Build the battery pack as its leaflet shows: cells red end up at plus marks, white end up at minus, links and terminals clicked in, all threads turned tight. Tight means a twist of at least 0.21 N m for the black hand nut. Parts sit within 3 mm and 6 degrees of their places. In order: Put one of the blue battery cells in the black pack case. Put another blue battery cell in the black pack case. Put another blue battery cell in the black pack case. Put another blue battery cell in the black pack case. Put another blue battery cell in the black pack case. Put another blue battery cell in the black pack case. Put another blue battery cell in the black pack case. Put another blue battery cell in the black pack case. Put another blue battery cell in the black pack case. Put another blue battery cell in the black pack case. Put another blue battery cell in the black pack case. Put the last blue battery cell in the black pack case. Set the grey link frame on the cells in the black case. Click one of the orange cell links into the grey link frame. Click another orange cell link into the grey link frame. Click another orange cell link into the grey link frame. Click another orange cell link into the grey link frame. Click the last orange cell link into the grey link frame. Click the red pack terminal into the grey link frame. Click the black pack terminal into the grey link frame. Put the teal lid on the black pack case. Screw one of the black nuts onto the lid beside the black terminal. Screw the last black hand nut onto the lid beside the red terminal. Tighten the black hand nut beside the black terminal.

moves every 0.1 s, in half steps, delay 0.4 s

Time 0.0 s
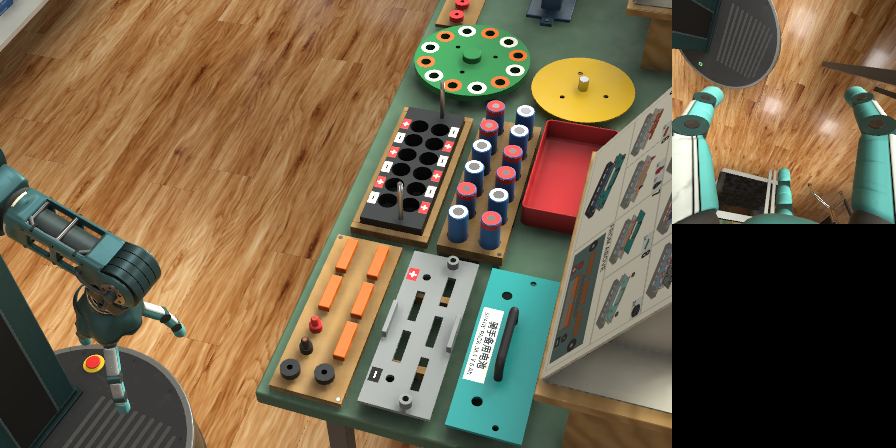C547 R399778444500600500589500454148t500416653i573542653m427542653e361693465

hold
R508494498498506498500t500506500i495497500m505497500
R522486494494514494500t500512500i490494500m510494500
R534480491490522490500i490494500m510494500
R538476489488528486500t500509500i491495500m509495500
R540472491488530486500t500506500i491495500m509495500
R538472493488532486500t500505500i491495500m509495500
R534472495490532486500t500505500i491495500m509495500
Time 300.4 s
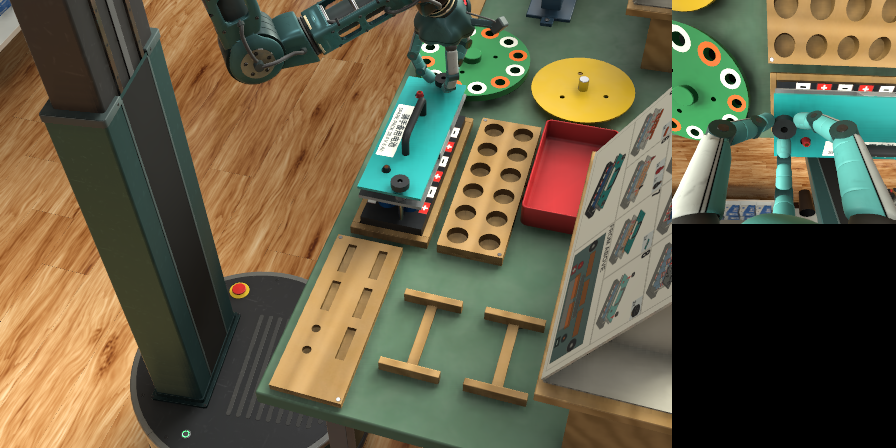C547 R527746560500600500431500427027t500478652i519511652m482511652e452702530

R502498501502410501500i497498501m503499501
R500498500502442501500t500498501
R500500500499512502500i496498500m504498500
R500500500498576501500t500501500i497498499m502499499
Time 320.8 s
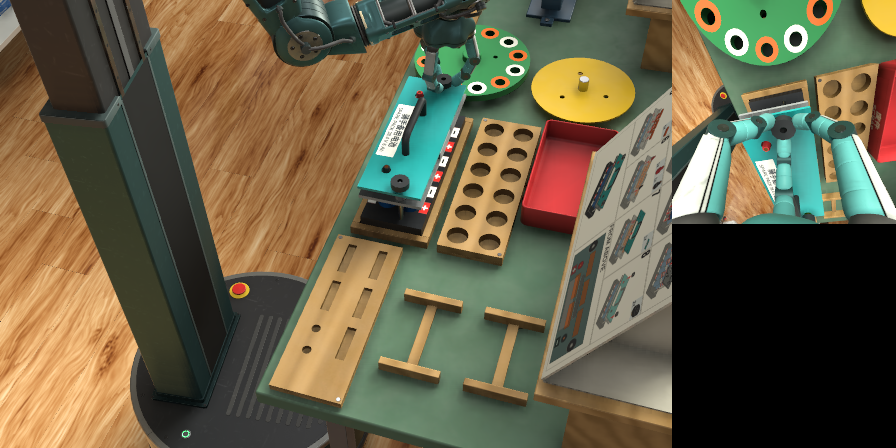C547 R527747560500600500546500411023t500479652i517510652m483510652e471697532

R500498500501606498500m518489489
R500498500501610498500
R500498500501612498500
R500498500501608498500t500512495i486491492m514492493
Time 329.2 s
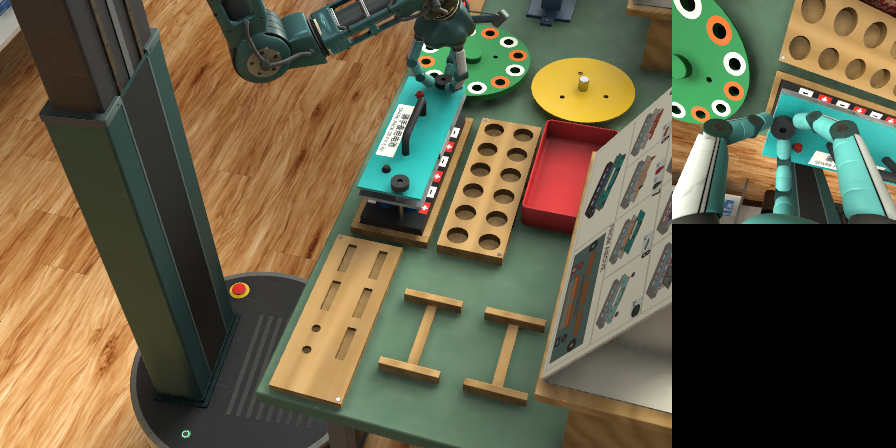C547 R527747560500600500456499410029t500476651i519511652m480511651e455702530

R502500501499476502500t500502501
R500500500499548502500t500504500m504498500
R499500498500596500500t500502499i497498499m504498498
R499498498500610500500t500507497i491495496m510494495
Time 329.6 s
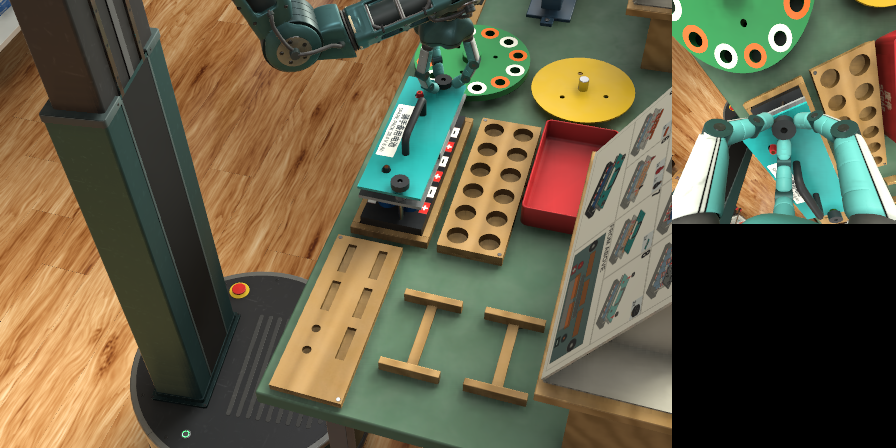C547 R527747560501600500537500407029t500477652i520511652m480511652e469698532

R500500500498612499500t500512494i485491492m514492492
R500500500499612498500t500516492i482489490m518490490
R502498501501598498500t500508497i491495496m509495496
R502498501501576498500t500499501i501501501m499500501
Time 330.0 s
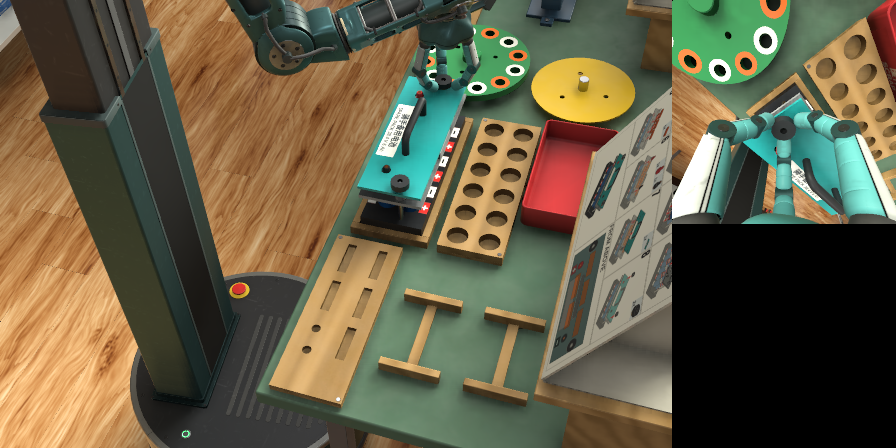C547 R527747560499600500493500400027t500478652i519511652m482510652e464699531

R502498501501526498500t500498501i502501501m498501501
R502500501501454498500t500498500i503502500m498501500
R502502501500404500500t500497500i503502500m498501500
R502502501500388500500
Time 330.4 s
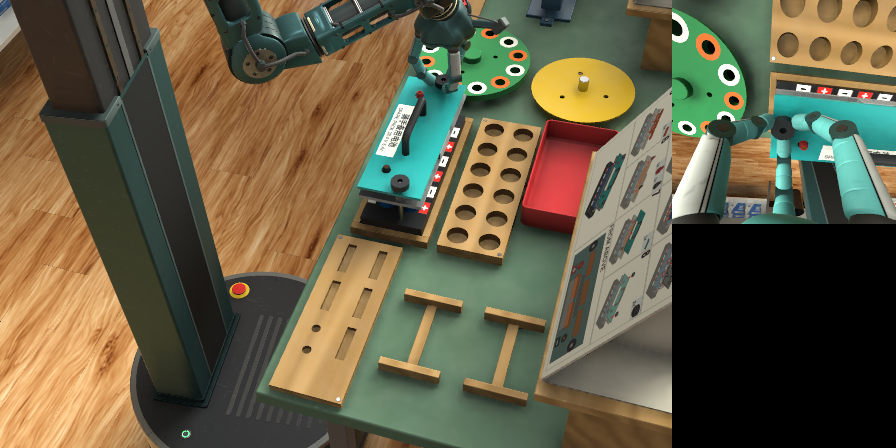C547 R527747560499600500426499432023t500479652i517510651m483510651e453702530

R500500500500388500500t500498500i501501500
R500498500499388502500
R500498500499400502500t500505500i497498501
R500498500501422502500
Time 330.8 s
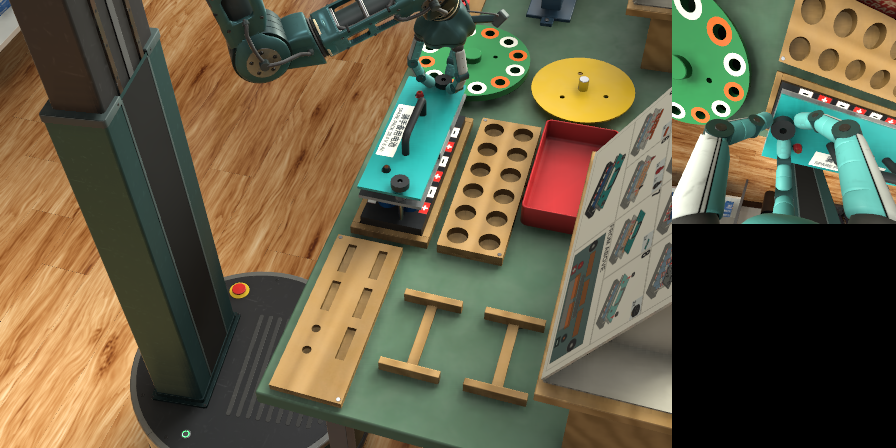C547 R527747560500600500457500410030t500476652i520512652m480511652e455702530

R498500499501450502500t500505500
R498500499499478502500t500502499i499500500
R498500499499494502500t500507497i493496496m508495497
Rt500510495i488493493m513493494
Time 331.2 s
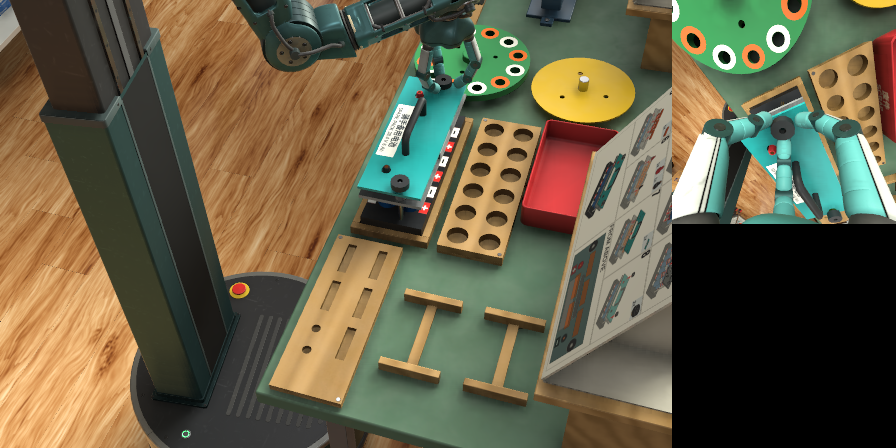C547 R527747560501600500531499405030t500476653i520512652m480512652e467698531

Rt500508497i491495496m509495496
Rt500509496i490494495m510494495
R500498500500508500500t500511495i487492493m513493493
R501498498500546500500
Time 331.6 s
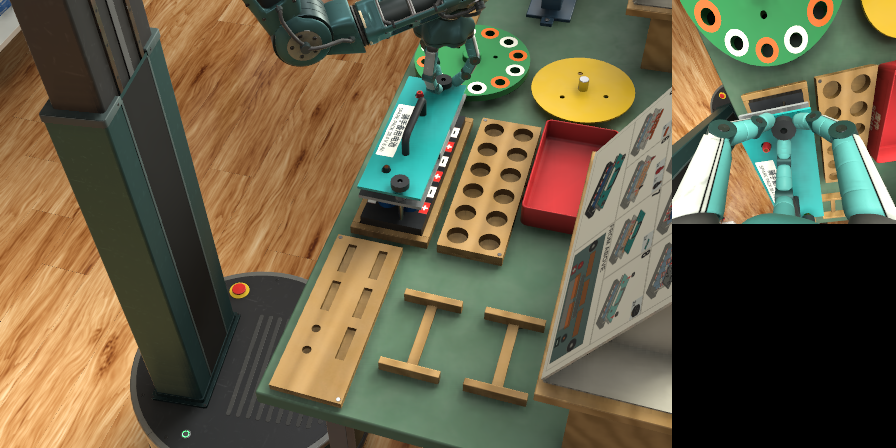C547 R527747560500600500547500411025t500479652i518510652m481511652e471697532

R501498498500588500500
R501498498498608499500m513493494
R501498498499612498500t500513494i485491492m515491492
R501498498501612498500t500515493i483490491m517490491
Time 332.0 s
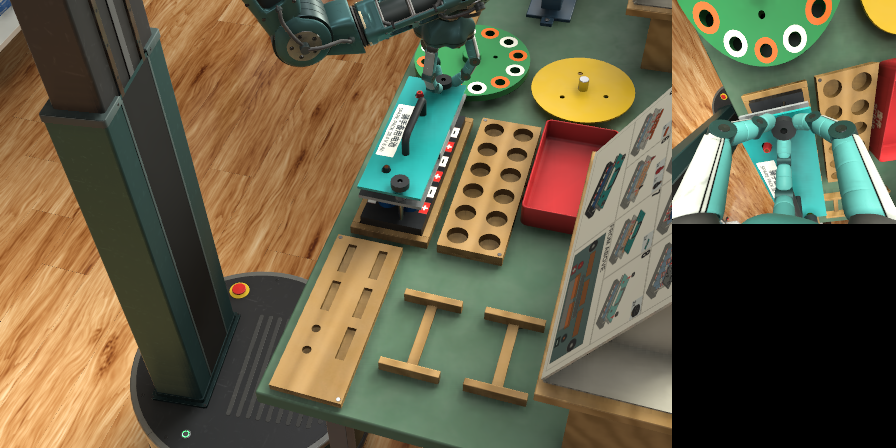C547 R527747560500600500541500409024t500480652i517510651m482510651e470697532

R501498498501608498500t500512495i487492493m514492493
R500498500499590498500t500504498i496497498m505497498
R500498500499558498500t500499500i501500500m499500500
R501498498501488498500t500498500i501501500m499501500
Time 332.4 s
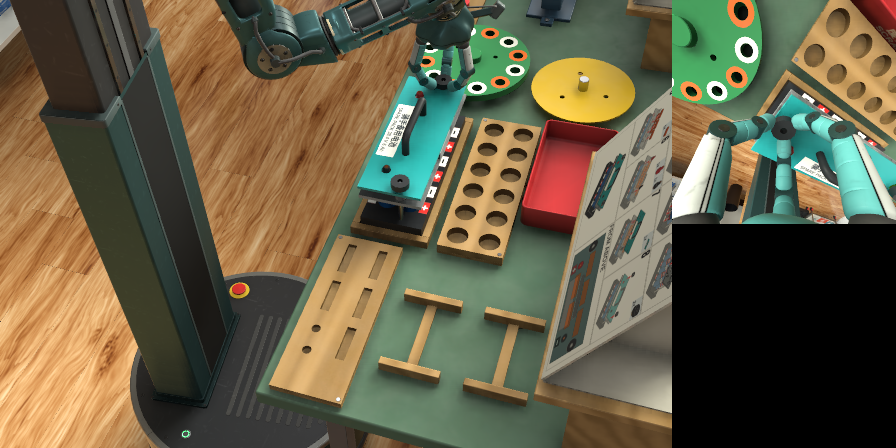C547 R527747560499600499463499407023t500480652i517510651m482510651e459701530

R501500498500424500500t500498500i502501500m498501500
R501500498500394500500t500498500i502501500
R500500500500388500500t500498500i502501500
R500500500500388500500
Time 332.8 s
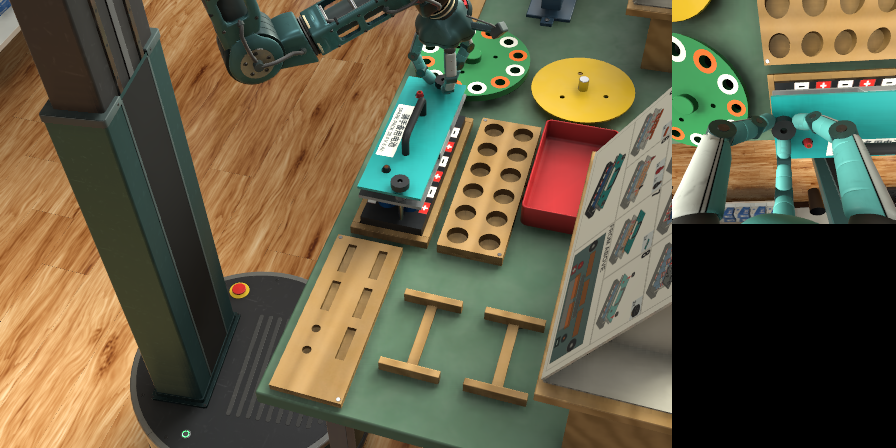C547 R527747560500600500421500438026t500479652i518510652m481511652e451702530

R500500500501394502500i499499501m501499501
R502498501501412502500i497498501m503498501
R502498501500442500500
R499500502500510500500t500501500i499499499m501499499
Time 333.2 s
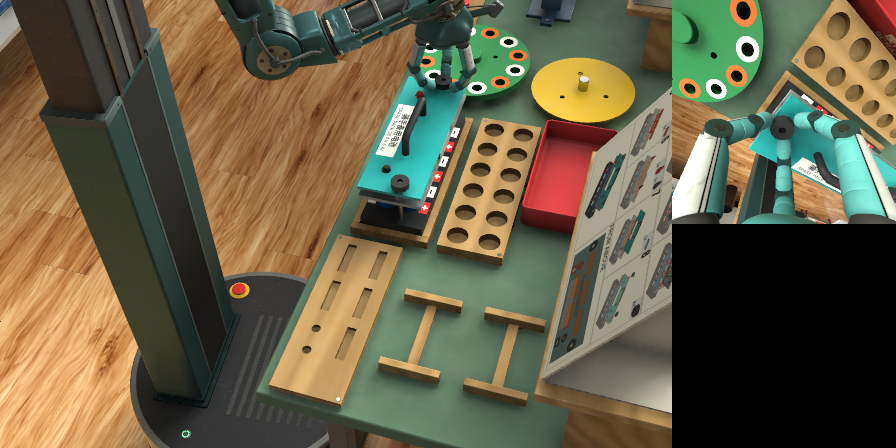C547 R527747560500600499487499401031t500476652i520511652m480512652e459701530

R500502500499576502500t500508497i491495495m509495495
R498500499499606502500t500514495i485491491m516491491
R498498499500612500500t500517493i479488488m521488488
R498498501501612498500i481489489
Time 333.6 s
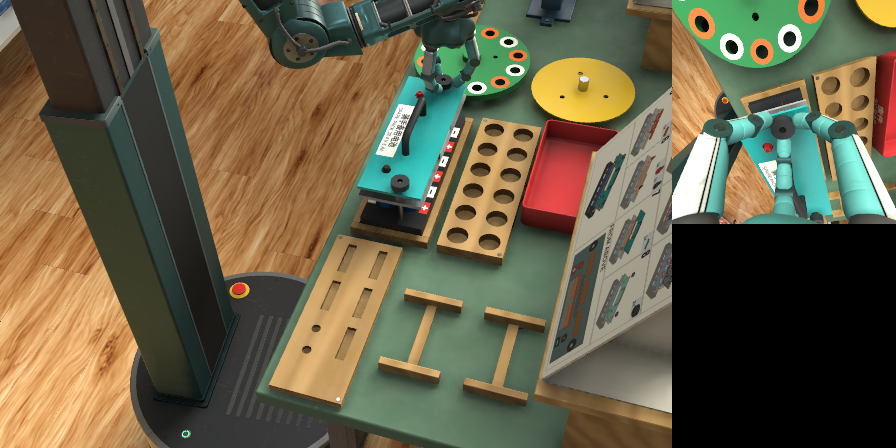C547 R527747560501600500539500408028t500475652i518510653m481511653e469697532

R499498502501610498500t500512495i486492492m515491492
R499498502501592498500t500504499i496497498m505497498
R501498502499558496500t500499500i501501500m499500500
R501498502499490498500t500499500i502501500m499501500
